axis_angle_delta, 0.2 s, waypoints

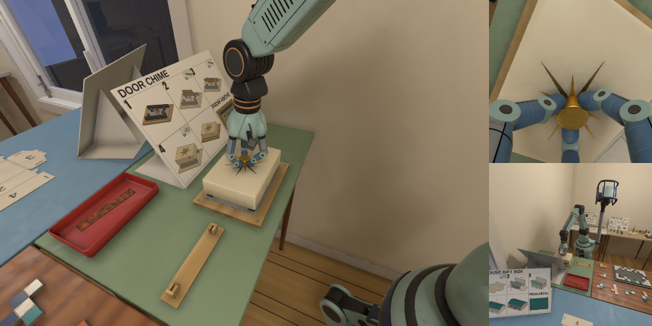R 446 -7 889, 4 1 -100, 95 32 4, 18, tips 0 -14 144, 15 8 145, -18 10 145. Base. Camera 133 328 1255, 53 -56 -63, -74 -68 -2

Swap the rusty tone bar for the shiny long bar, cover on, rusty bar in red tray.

position: 0.0 0.0 -0.8; rotation: 0.37 0.13 -0.92 0.1; gripper: 3.0; thumb: 0.0 3.0 -2.1; index: -3.9 -2.0 -3.6; middle: 4.1 -2.4 -3.7
base: 0.0 0.0 0.0
